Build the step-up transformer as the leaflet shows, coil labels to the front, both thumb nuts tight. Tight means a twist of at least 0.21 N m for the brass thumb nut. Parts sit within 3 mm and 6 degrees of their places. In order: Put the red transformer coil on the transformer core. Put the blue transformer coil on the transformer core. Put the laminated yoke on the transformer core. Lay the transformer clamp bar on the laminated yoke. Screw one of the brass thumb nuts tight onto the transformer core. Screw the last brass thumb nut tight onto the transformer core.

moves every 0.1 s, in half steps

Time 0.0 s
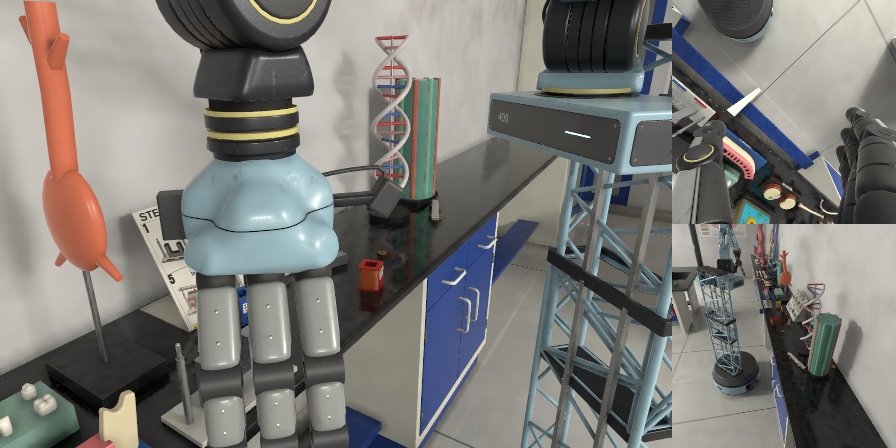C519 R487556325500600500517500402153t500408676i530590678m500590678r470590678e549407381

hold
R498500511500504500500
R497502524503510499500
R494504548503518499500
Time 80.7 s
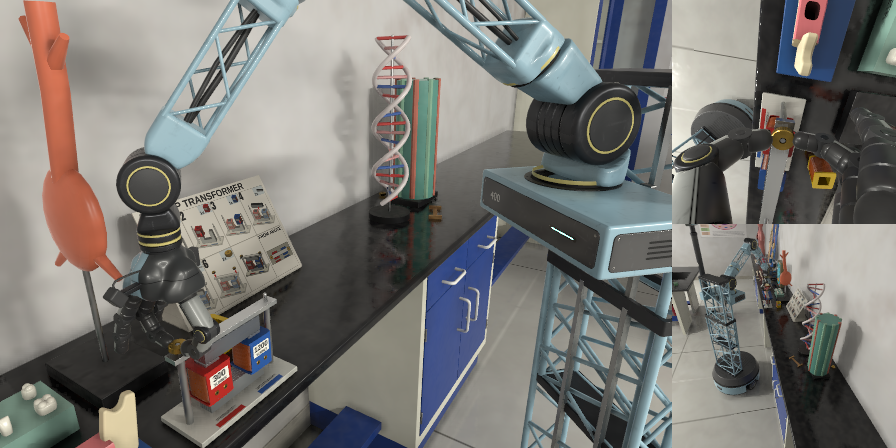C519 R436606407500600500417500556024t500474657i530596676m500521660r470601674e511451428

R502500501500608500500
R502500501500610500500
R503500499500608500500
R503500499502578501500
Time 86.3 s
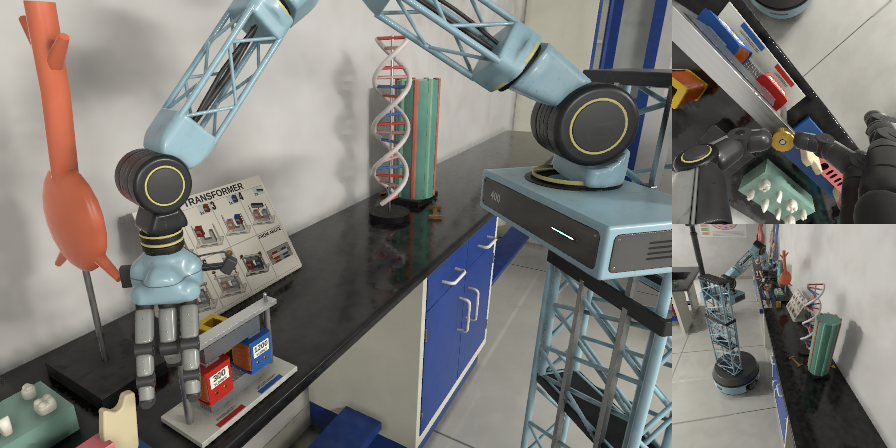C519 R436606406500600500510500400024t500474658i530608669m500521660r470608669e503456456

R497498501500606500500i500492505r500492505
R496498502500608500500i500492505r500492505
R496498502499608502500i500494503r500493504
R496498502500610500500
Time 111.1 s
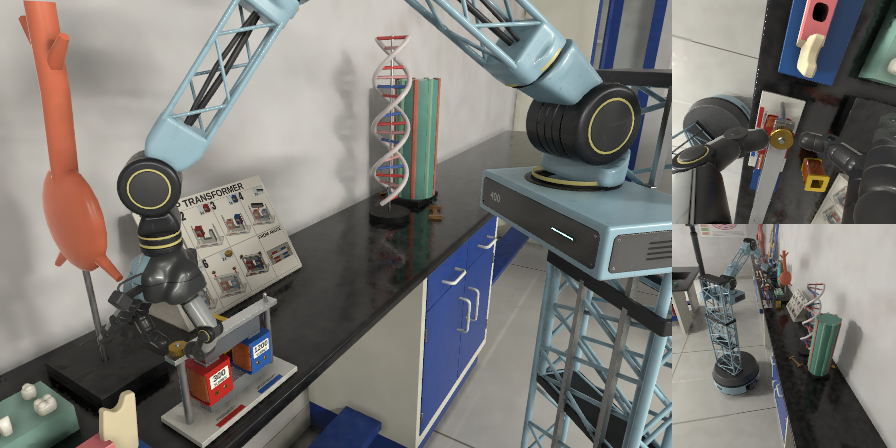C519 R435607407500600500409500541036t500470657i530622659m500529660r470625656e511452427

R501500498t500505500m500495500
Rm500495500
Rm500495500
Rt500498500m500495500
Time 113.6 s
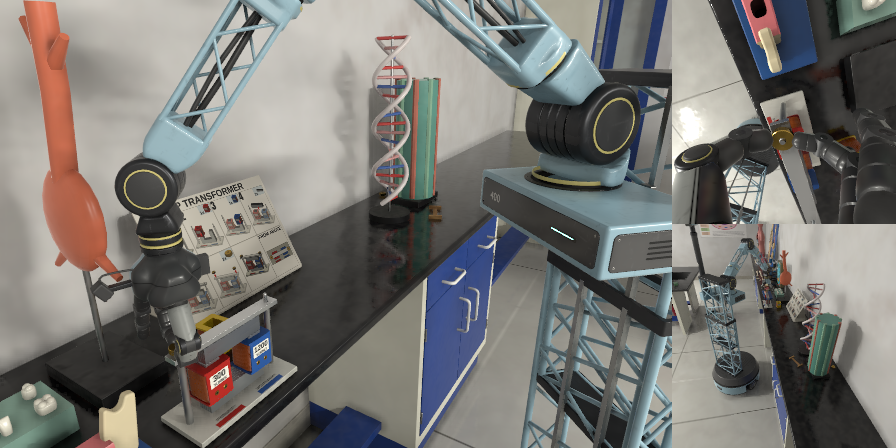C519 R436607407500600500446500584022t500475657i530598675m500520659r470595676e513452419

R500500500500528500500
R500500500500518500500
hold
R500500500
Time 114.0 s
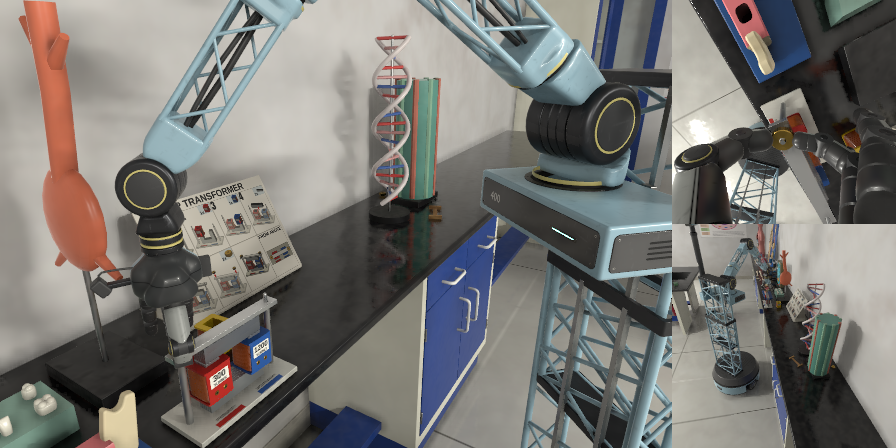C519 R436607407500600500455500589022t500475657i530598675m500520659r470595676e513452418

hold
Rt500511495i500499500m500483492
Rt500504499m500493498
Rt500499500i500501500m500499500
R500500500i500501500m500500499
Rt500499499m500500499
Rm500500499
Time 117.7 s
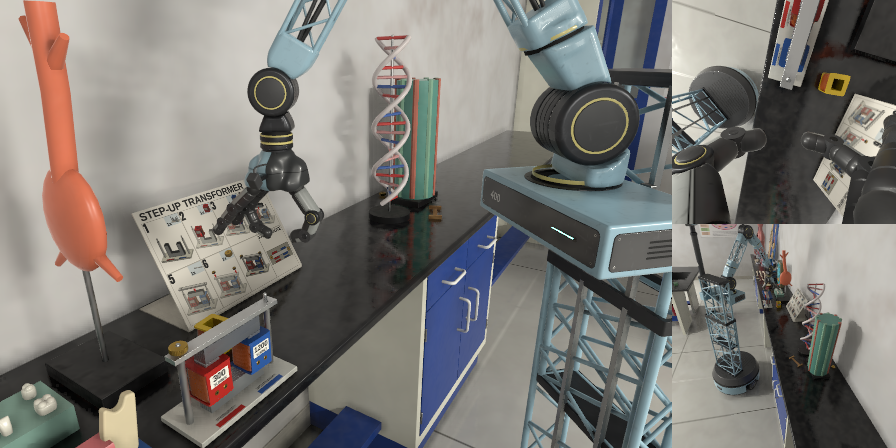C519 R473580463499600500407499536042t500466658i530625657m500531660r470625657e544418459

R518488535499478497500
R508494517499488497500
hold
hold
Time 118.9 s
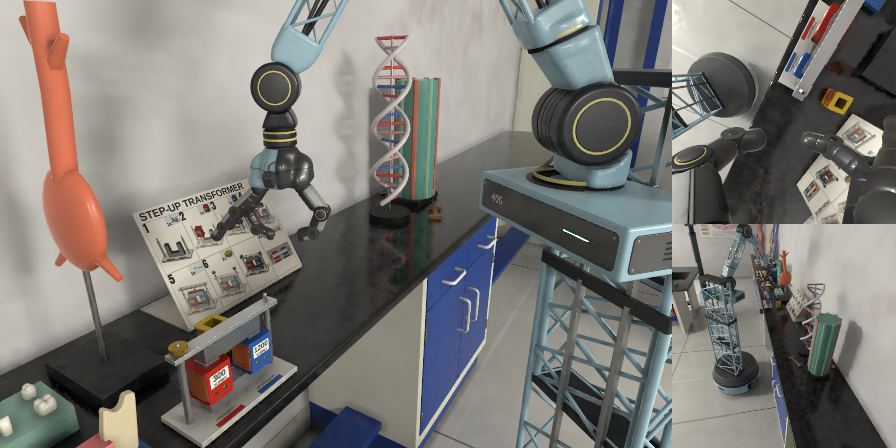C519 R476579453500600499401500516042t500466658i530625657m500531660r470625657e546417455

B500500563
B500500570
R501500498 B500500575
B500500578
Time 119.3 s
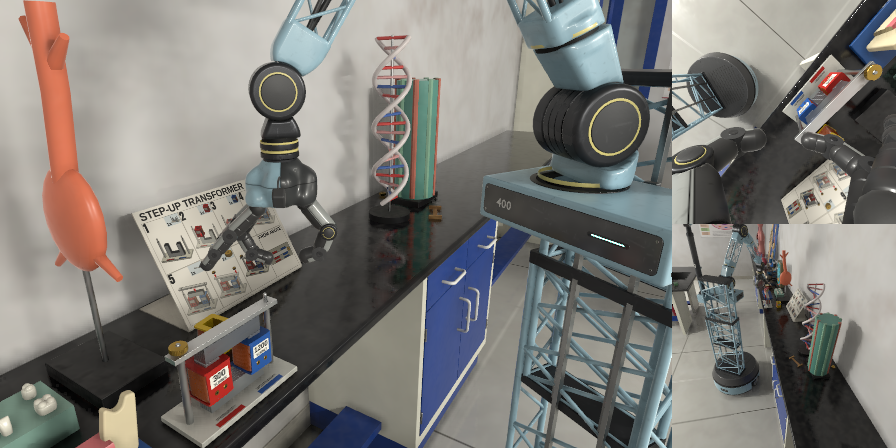C519 R479578424500600500400500497042t500466658i530625657m500531660r470625657e548417440

B500500580
B500500580
B500500579
B500500575
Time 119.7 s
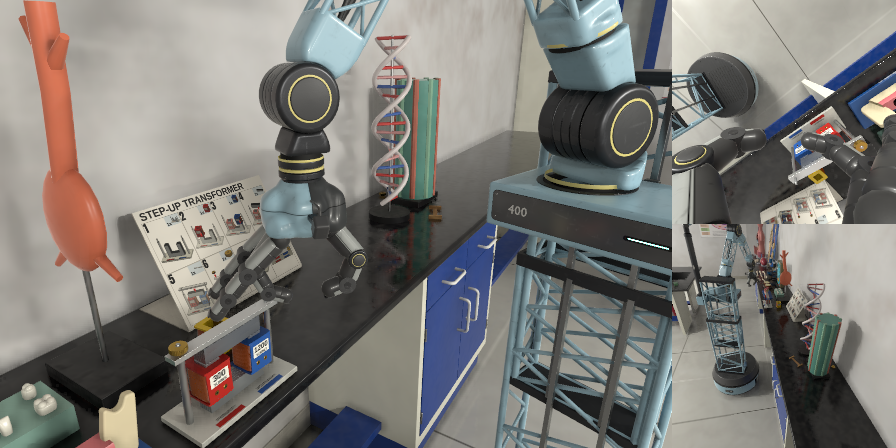C519 R491578393500600500403500474042t500466658i530625657m500531660r470625657e554417424

B500500571
B500500564
B500500556
R499500502 B500500547
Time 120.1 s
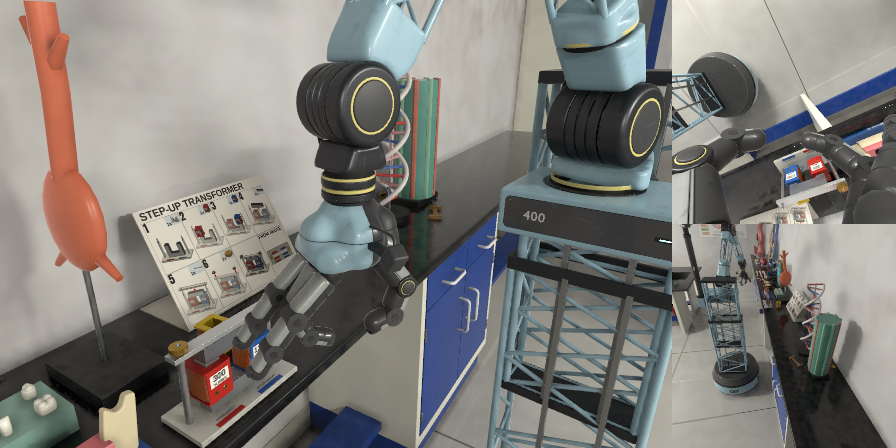C519 R505578370500600500410500457042t500466658i530625657m500531660r470625657e561417412

B500500538
B500500528
R499500502 B500500516
R498500503
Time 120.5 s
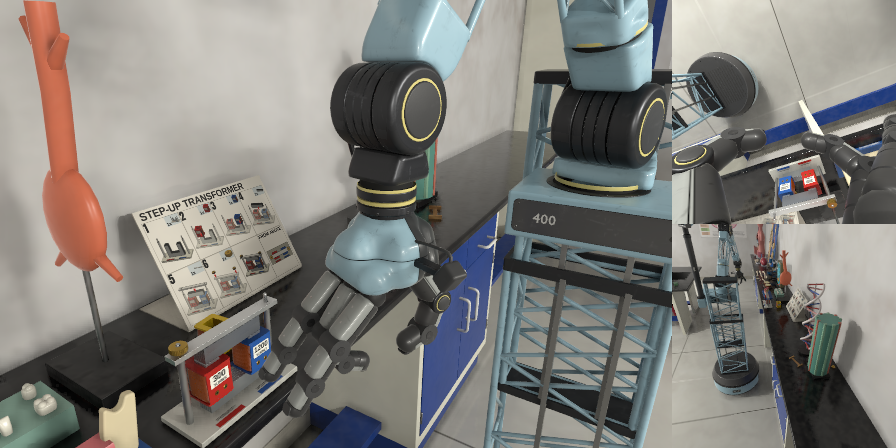C519 R513578360500600500414500449042t500466658i530625657m500531660r470625657e566417407

B497500501
B493500500
B488500499
B484500499
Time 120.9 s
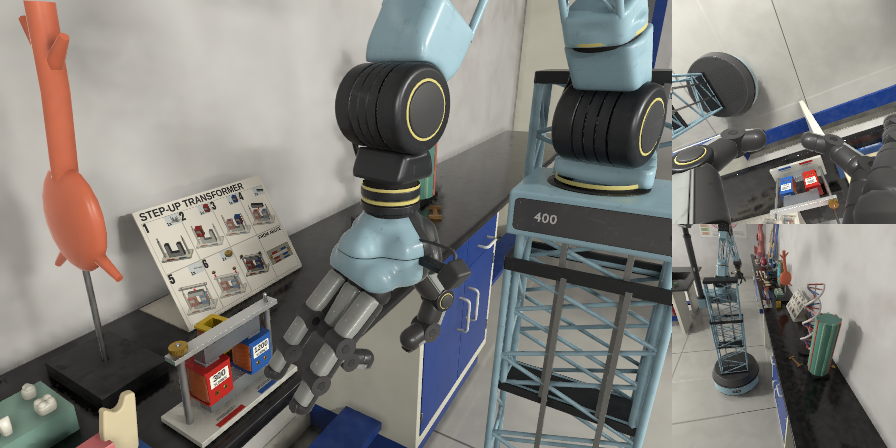C519 R514578363500600500414500449042t500466658i530625657m500531660r470625657e567417409

B479500499
B475500500
B470500500
B466500500
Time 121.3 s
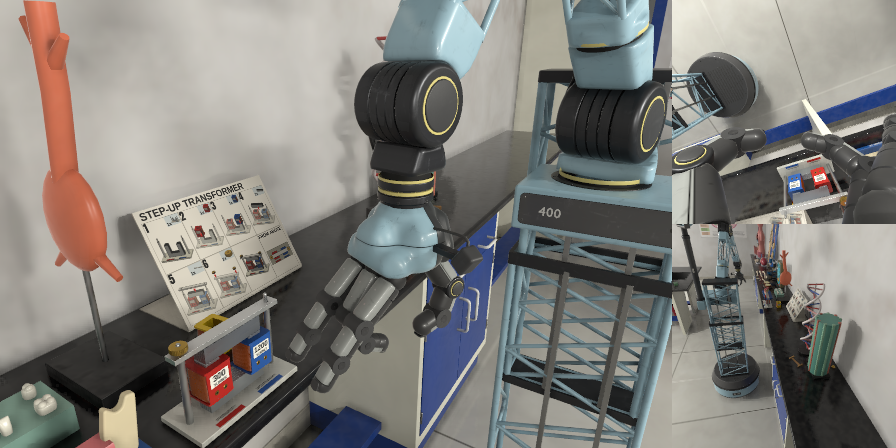C519 R519578371500600500414500449042t500466658i530625657m500531660r470625657e572417417

B462500500
B458500500
B454500500
B450500500
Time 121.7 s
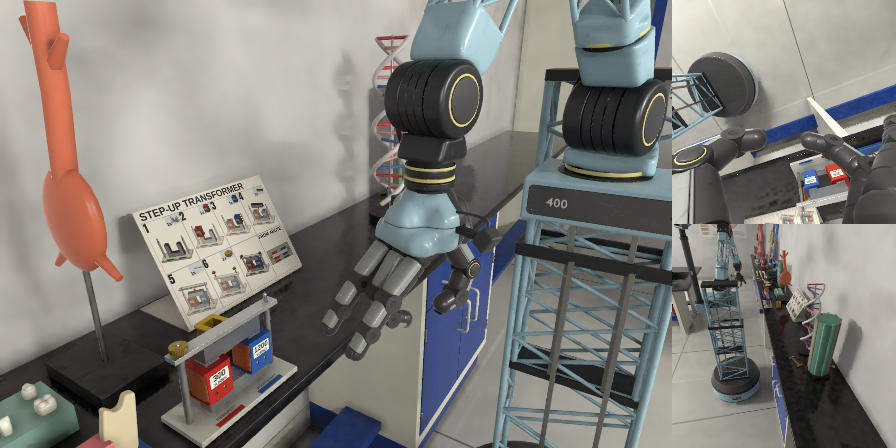C519 R529579384500600500414500449042t500466658i530625657m500531660r470625657e582417431

B447500500
B444500500
B440500500
B437500500
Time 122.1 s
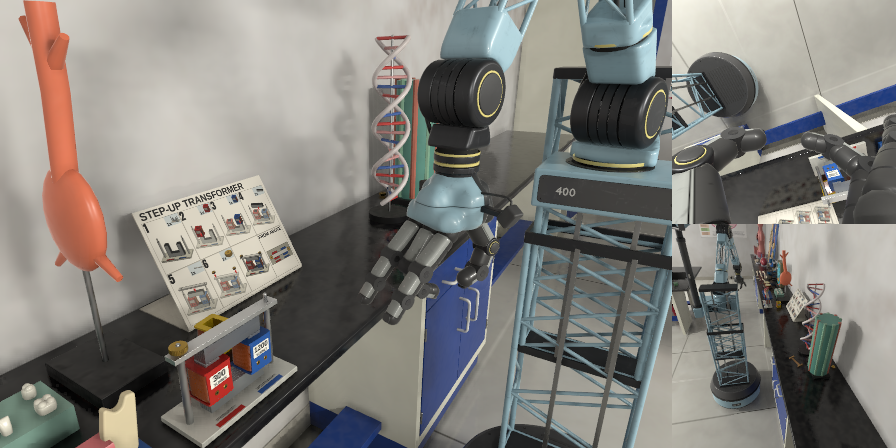C519 R542579403500600500414500449042t500466658i530625657m500531660r470625657e595417449

B434500500
B432500500
B429500500
B427500499
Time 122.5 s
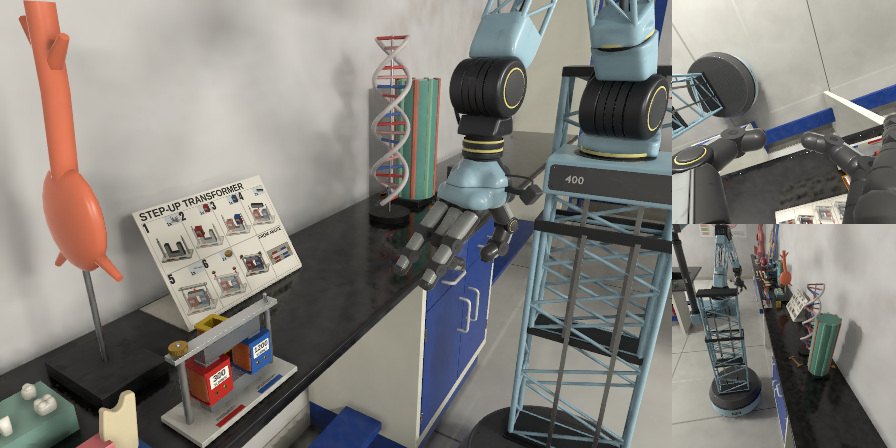C519 R557579426500600500414500449042t500466658i530625657m500531660r470625657e610417472

B425500499
B424500500
B422500500
B421500500
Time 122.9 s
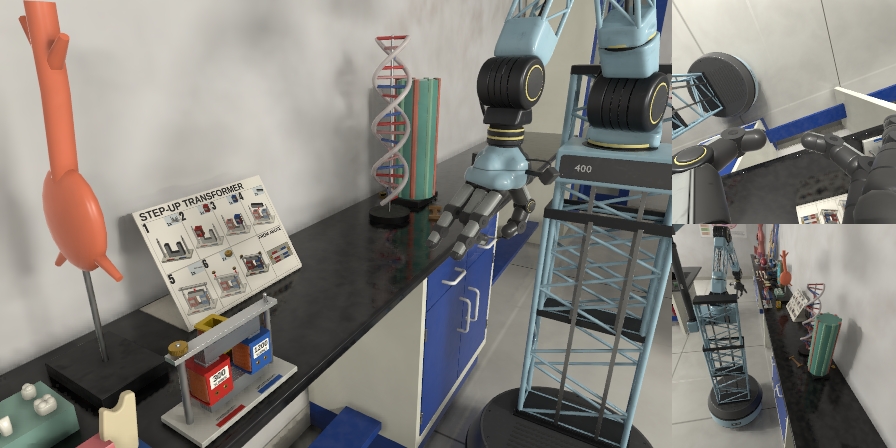C519 R575578451500600500414500449042t500466658i530625657m500531660r470625657e628417498

B420500500
B420500500
B419500500
B418500500
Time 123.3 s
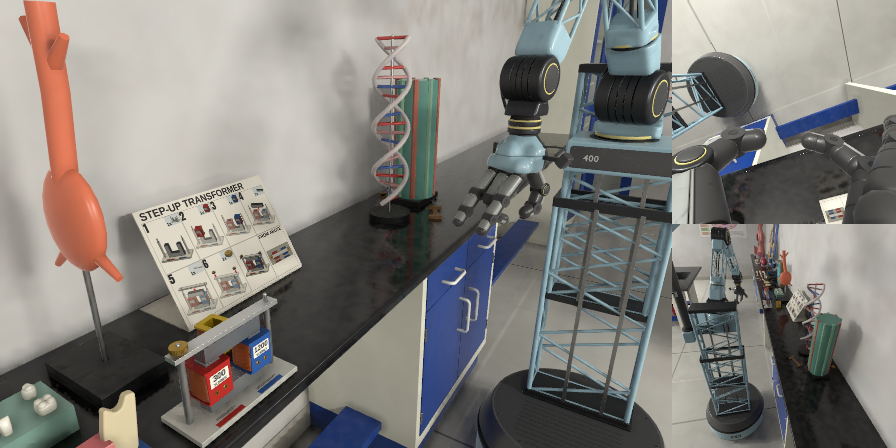C519 R593578478500600500414500449042t500466658i530625657m500531660r470625657e646417524

B418500500
B419500500
B420500500
B421500500
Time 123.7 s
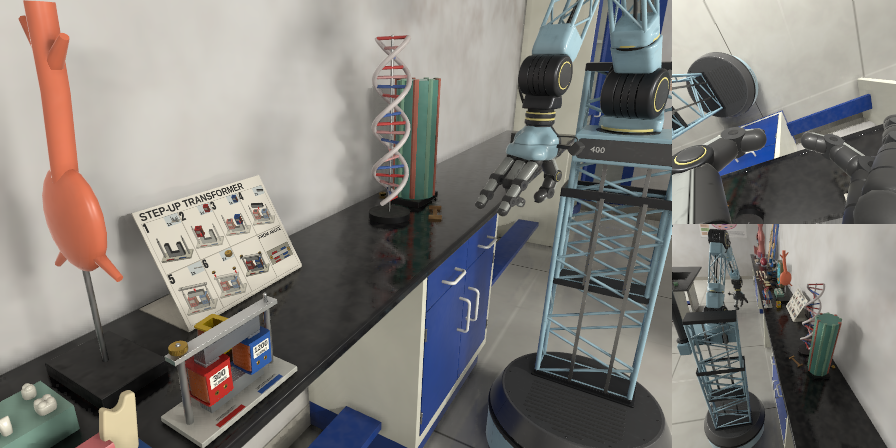C519 R612578505500600500414500449042t500466658i530625657m500531660r470625657e665417552

B422500500
B423500500
B424500500
B426500500
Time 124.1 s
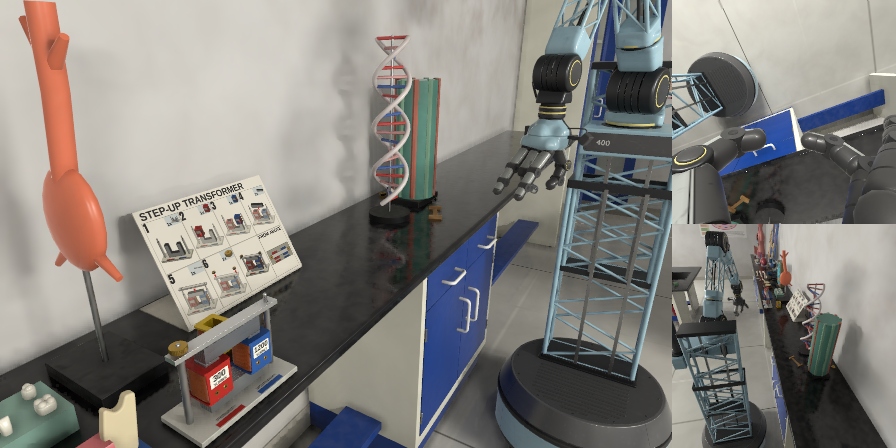C519 R630578531500600500414500449042t500466658i530625657m500531660r470625657e683417577

B428500500
B431500500
B433500500
B436500500
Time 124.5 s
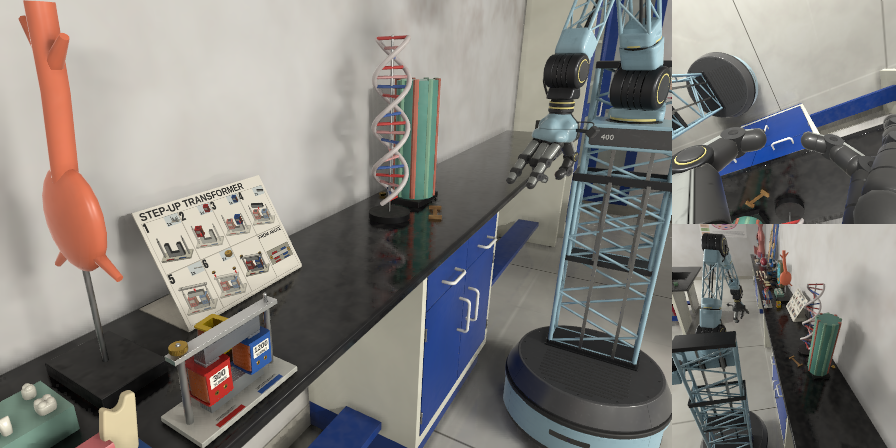C519 R646578555500600500414500449042t500466658i530625657m500531660r470625657e699417601

B439500500
B442500500
B445500500
B448500500
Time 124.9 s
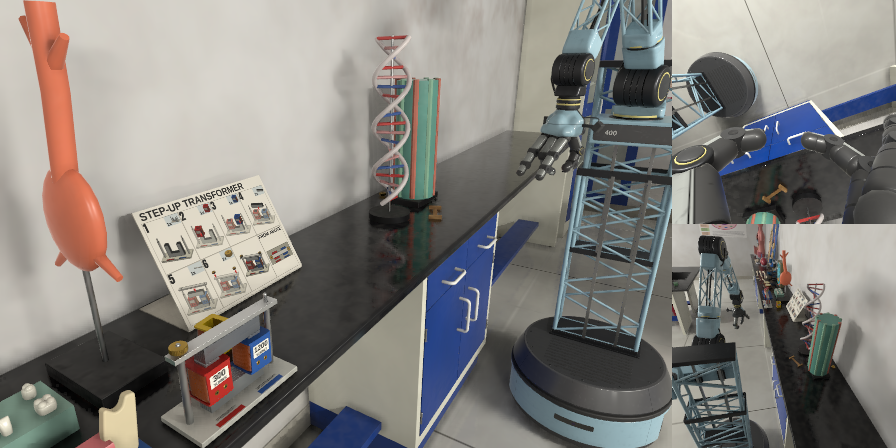C519 R660578574500600500414500449042t500466658i530625657m500531660r470625657e713417621

B452500500
B456500500
B460500500
B464500500
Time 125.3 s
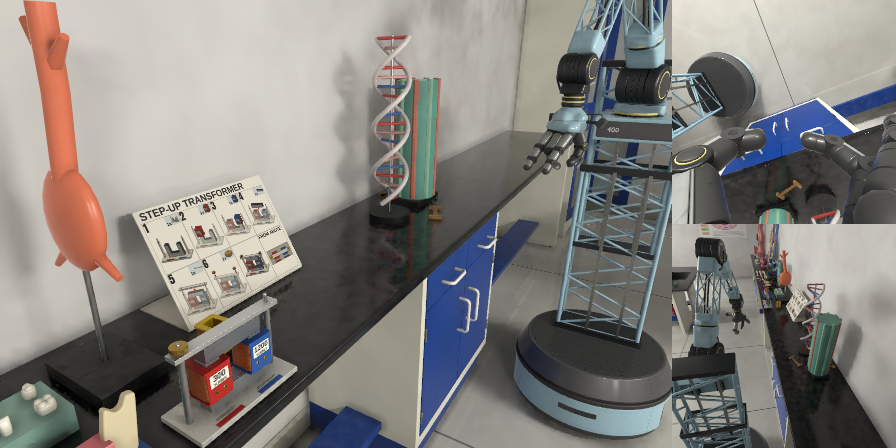C519 R671578589500600500414500449042t500466658i530625657m500531660r470625657e724417636

B469500499
B473500499
B477500500
B481500500
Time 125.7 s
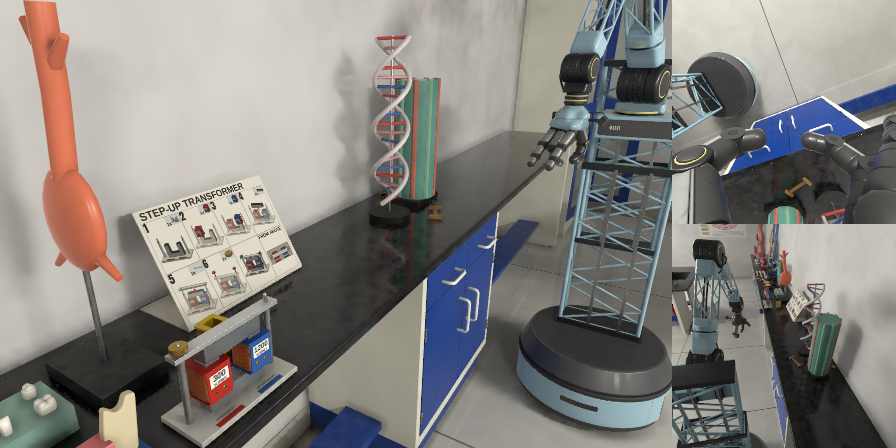C519 R677578599500600500414500450042t500466658i530625657m500531660r470625657e730417645

B486500500
B491500500
B495500500
hold
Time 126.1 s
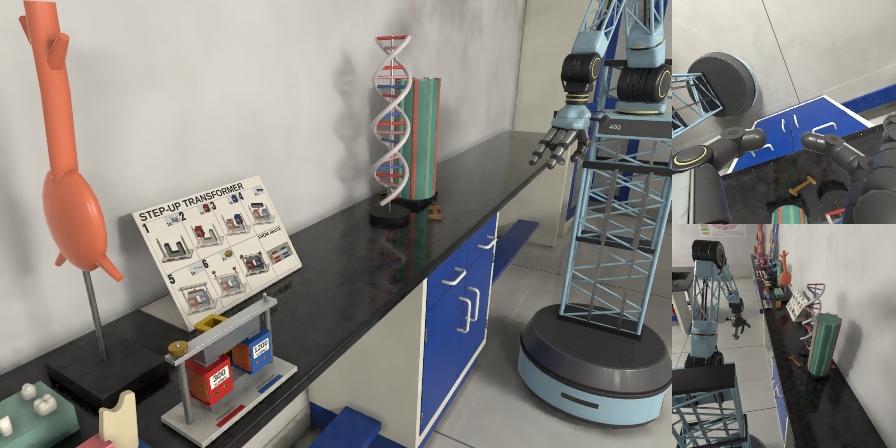C519 R679578603500600500414500450042t500466658i530625657m500531660r470625657e733417649

hold
hold
R498504515500496500500
R493506534500492500500
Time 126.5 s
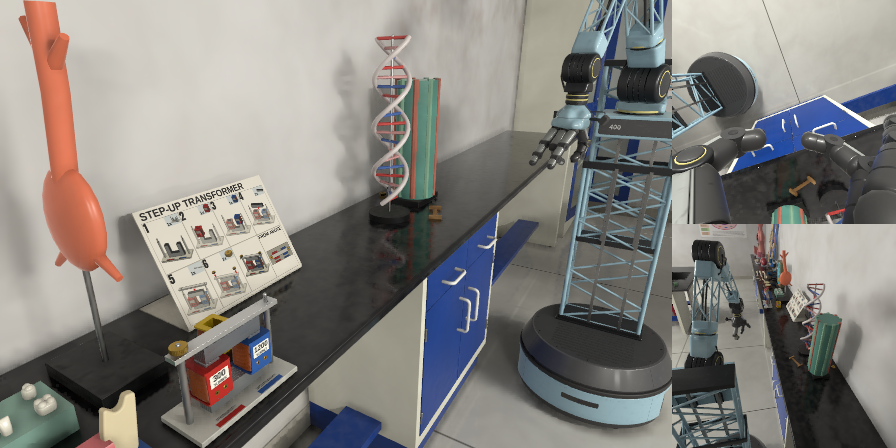C519 R679579603500600500414500449042t500466658i530625657m500531660r470625657e732417649

R487512563500486500500
R481516583500480500500
R477522606500474500500
R474524618500472500500
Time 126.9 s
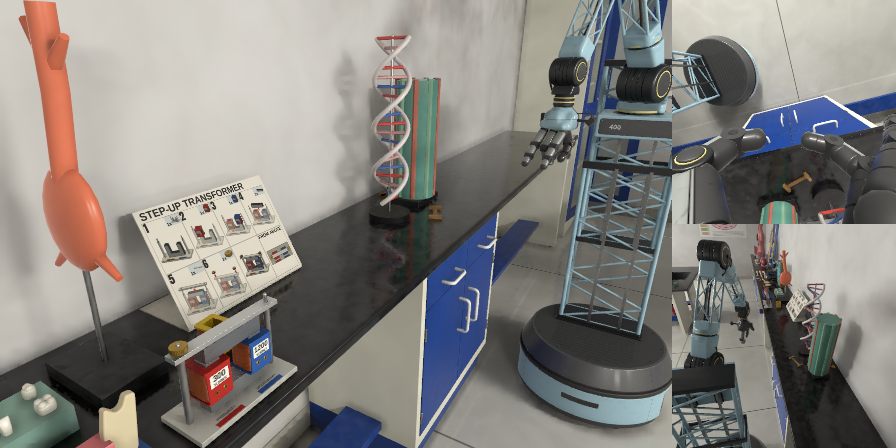C519 R676582619500600500422500438042t500466658i530625657m500531660r470625657e729417657

R471526626500470500500
R472524624500470500500
R472524624502472501500
R472524624502472501500
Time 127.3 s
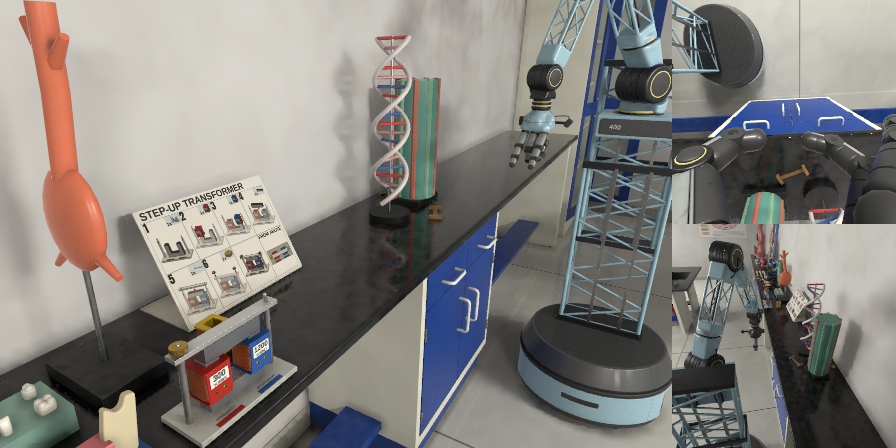C519 R670587644500600499437500423042t500466658i530625657m500531660r470625657e722417670

R469526625502472501500
R468526624502472501500
R469524625502472501500
R468524624502472501500
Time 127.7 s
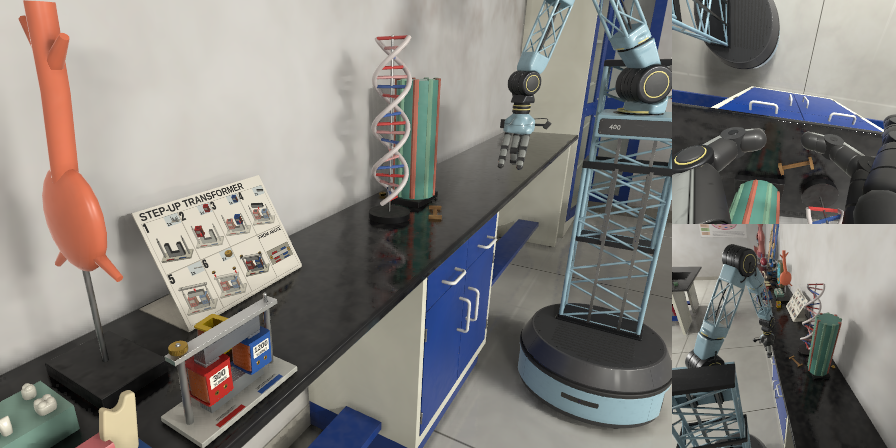C519 R664592669500600500454500411042t500466658i530625657m500531660r470625657e714420684

R466524623502472501500
R466526623500472500500
R464524622500472500500
R463524623502472501500
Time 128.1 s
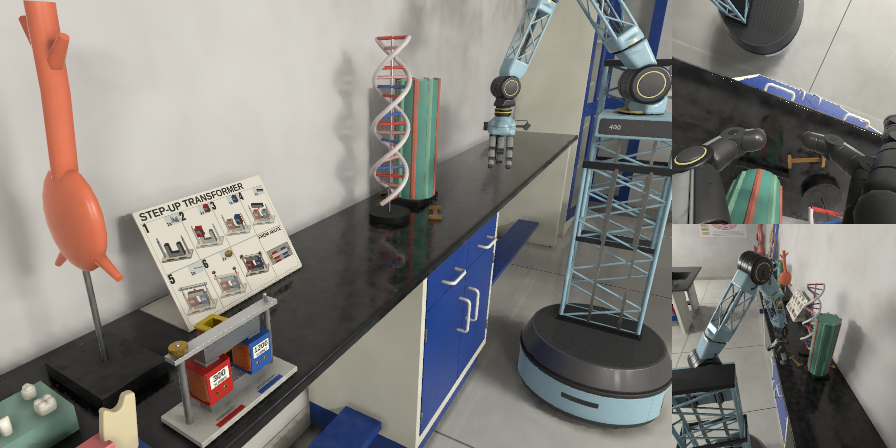C519 R657597694501600499473499404042t500466658i530625657m500531660r470625657e709425702

R460524621502474501500
R460524621502474501500
R458524620502474501500
R457524619502474501500
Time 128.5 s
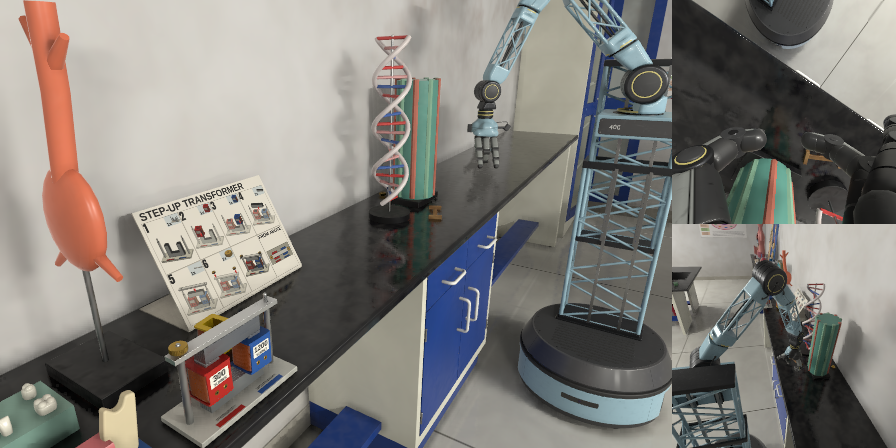C519 R648602719501600500492500400042t500466658i530625657m500531660r470625657e705432720

R455526618502474501500
R452526619502474501500
R450524618502476501500
R449524616501476503500
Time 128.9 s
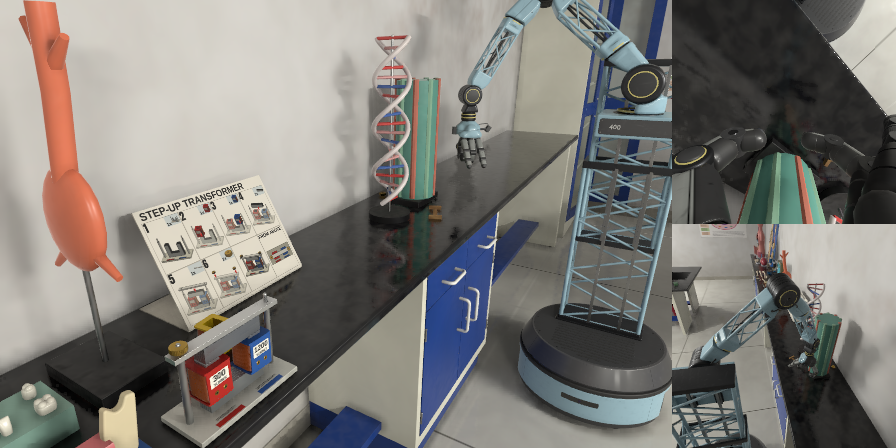C519 R638608743501600500511500401042t500466658i530625657m500531660r470625657e703442738

R445524614501476503500
R445524614502476501500
R440522611502478501500
R440524608502478501500
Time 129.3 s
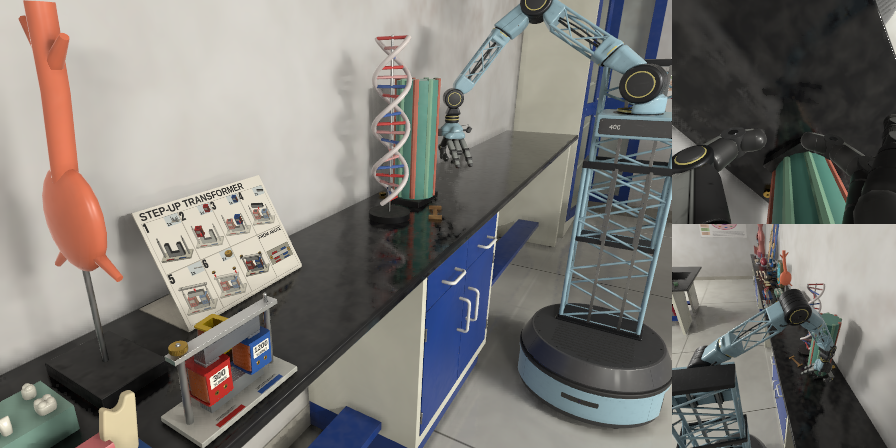C519 R627612766501600500528500404042t500466658i530625657m500531660r470625657e701456754

R440522600502480501500
R446518587502484501500
R459512562501488503500
R473508540501492503500
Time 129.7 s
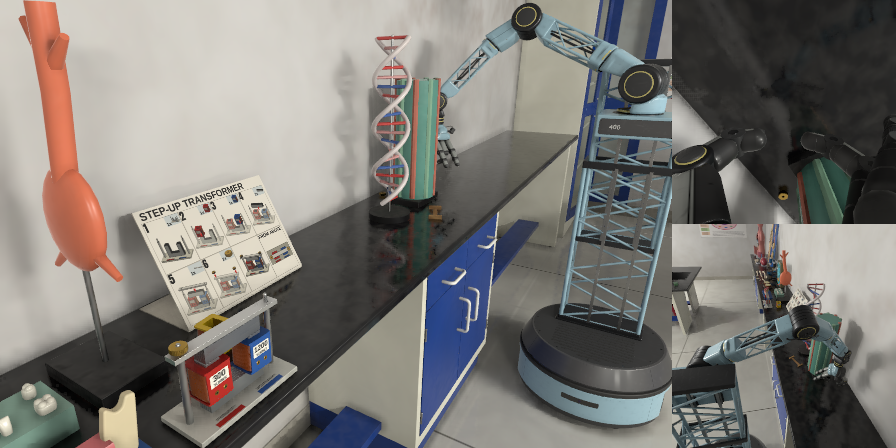C519 R616616784501600499540499408042t500466658i530625657m500531660r470625657e699470763

R486504519
hold
hold
hold
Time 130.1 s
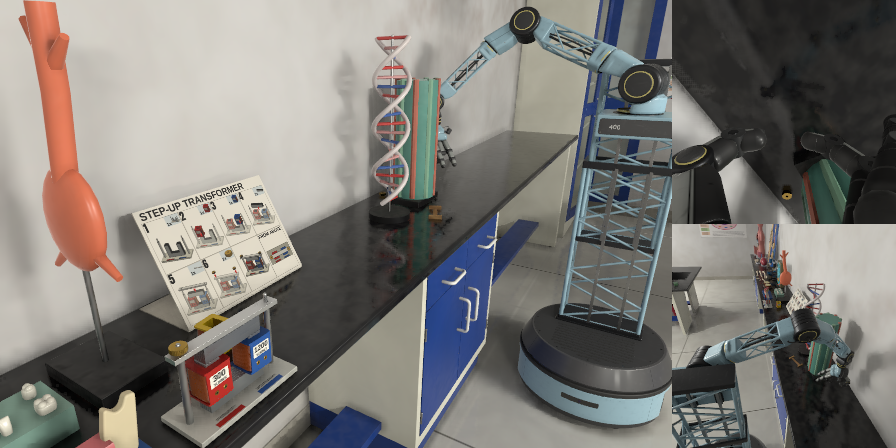C519 R614617786500600500541500409042t500466658i530625657m500531660r470625657e698472764

hold
hold
Ri500488509r500498501
Ri500487510
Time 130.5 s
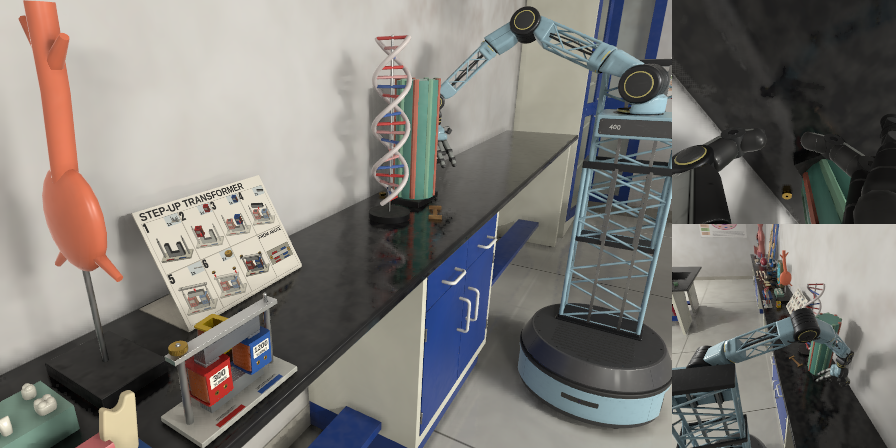C519 R614617786500600500541500409042t500466658i530619661m500531660r470623658e698472764

Ri500487509r500499501
Ri500487509
Ri500486508
Ri500486508
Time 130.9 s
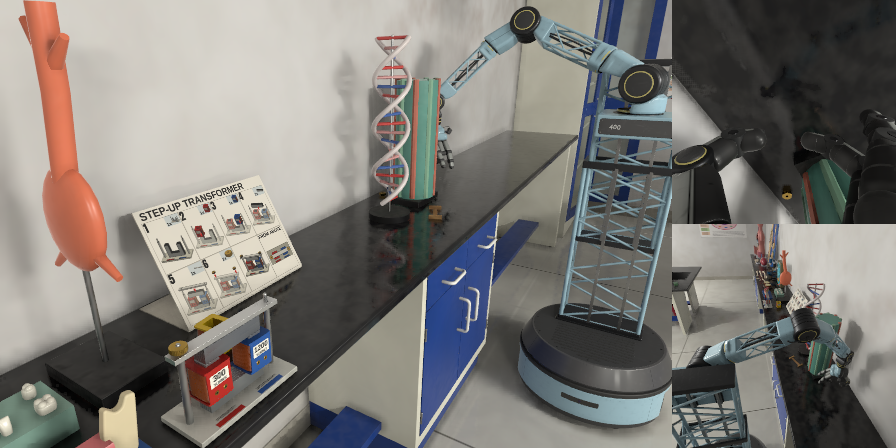C519 R614617786500600500541500409042t500466658i530602672m500531660r470623658e698471764

Ri500486507
Ri500486506
Ri500485506
Ri500485505
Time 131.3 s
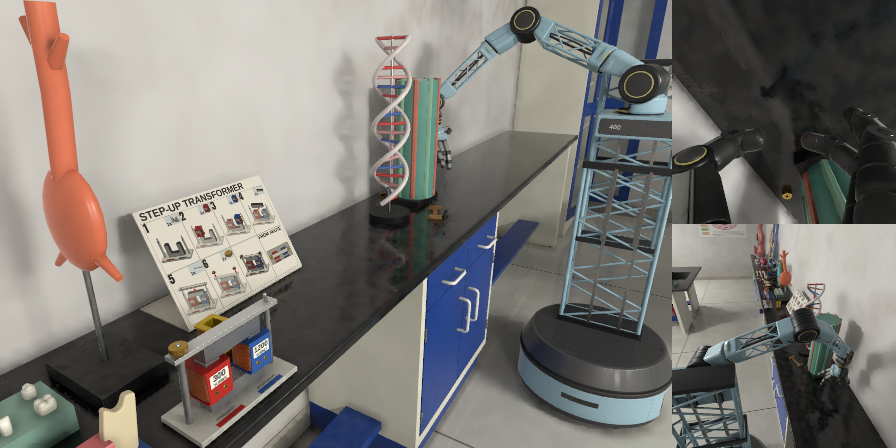C519 R614617786500600500541500409042t500466658i530585680m500531660r470623658e698471764

Ri500485504
Ri500485504
R501500503i500485503
R495506508500508500500i500485502
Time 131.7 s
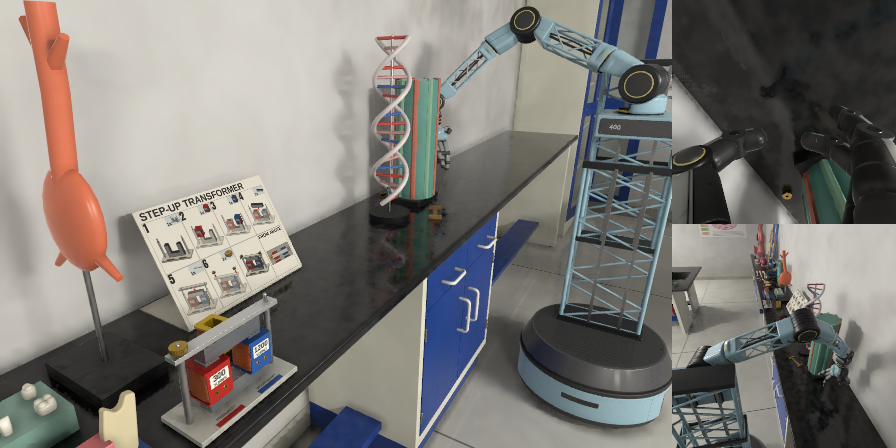C519 R614617787500600500541500409042t500466661i530567684m500531660r470623658e698472764

R489514514500520500500i500485502
R479524522500534500500i500485501e480534502
R470532529500544500500i500485501e474546500
R465538530500552500500i500485500e465554495
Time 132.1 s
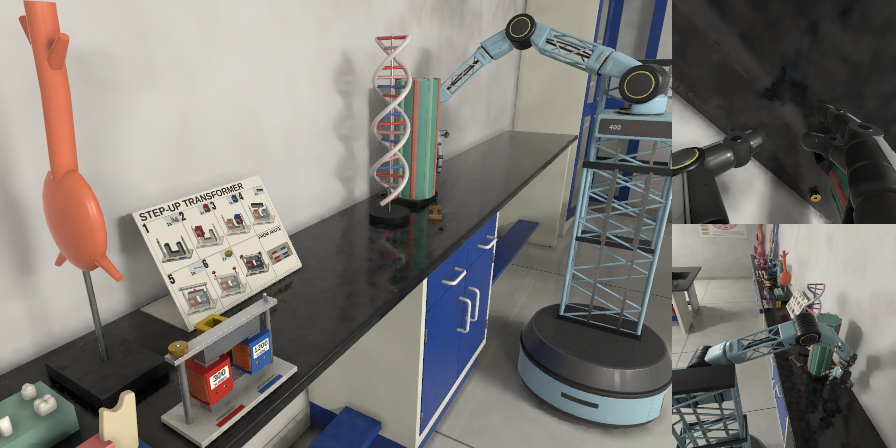C519 R609622792500600499516499401042t500467658i530549686m500531660r470623658e695478764

R464540524500556500500i500485499e464552489
R465538518502556501500i500485499
R467538515502556501500i500485498
R466536509502554501500i500485498
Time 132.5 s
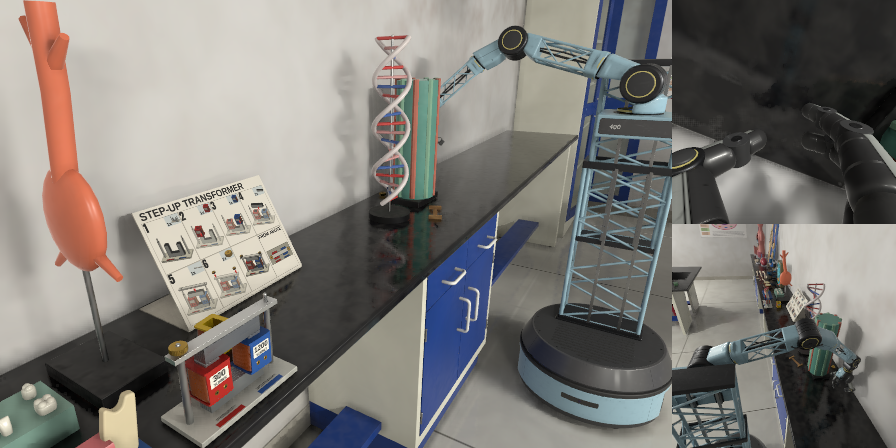C519 R602630795500600499476500403042t500467658i530530684m500531660r470623658e687489762

R467536503502552501500i500485497
R473528502502542501500i500486496
R483520501502530501500i500486496
R492508502i500486495
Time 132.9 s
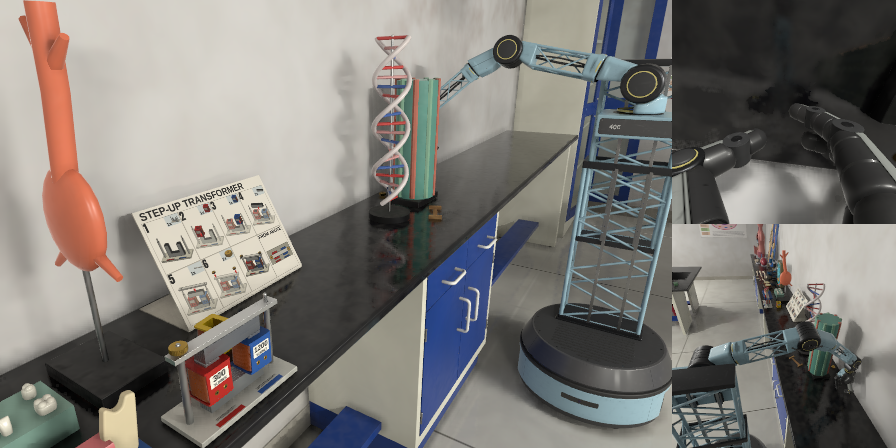C519 R597636796500600500451500413042t500467658i530513680m500531660r470623658e682497758

R498502499500504500500i500486495
Ri500487494
Ri500487494
Ri500487493
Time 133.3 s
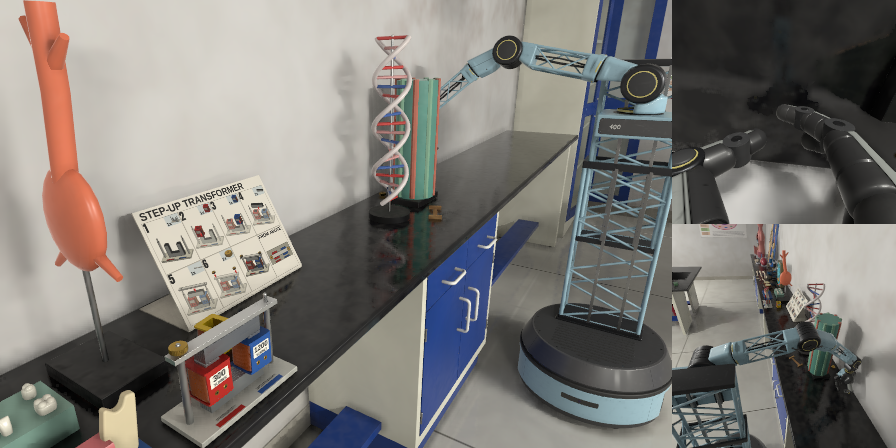C519 R597636796501600500450500413042t500467658i530497673m500531660r470623658e682497758

Ri500488493
Ri500489493
Ri500492494
Ri500494495
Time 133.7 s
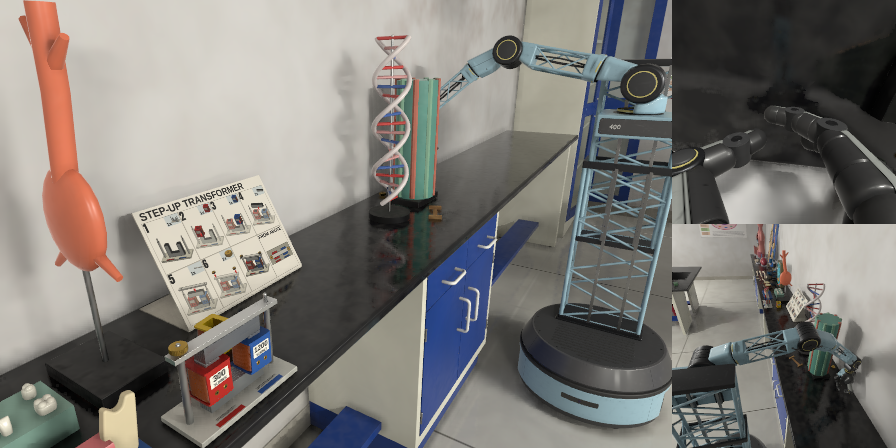C519 R597636796500600500451500413042t500467658i530484665m500531660r470623658e682497758

Ri500496495
Ri500497496
Ri500498496
R495502492i500498496
R483506482498502499500i500498496
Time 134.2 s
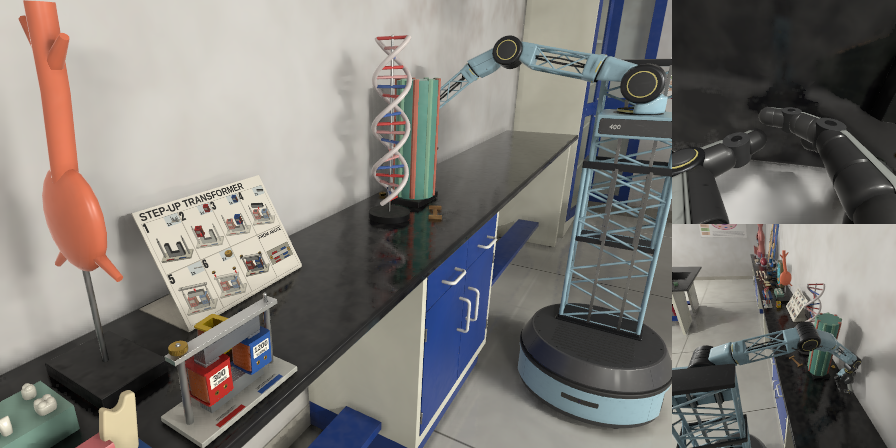C519 R596636796500600500450500413042t500467658i530480659m500531660r470623658e681497758

R467510470i500498496
R457514464496502500500i500498496
R453516459496502500500i500498496
R451516458497504498500i500498496
